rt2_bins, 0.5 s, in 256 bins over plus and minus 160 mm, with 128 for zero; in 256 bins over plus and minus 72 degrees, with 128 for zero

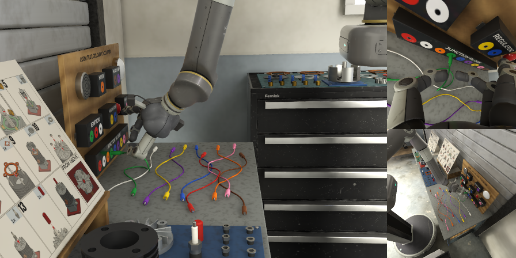R 701 64 89, 72 -23 -65, 20 -83 52, 13, tips 0 -19 156, 30 110 169, 0 17 160, -30 109 169. Base. Camera 274 1131 411, 22 -94 -24, -97 -22 -3

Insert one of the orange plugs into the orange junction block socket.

0 88 128 136 98 148 196 228 128 128 128 128 135 122 128 128 128 128 136 121 128 128 128
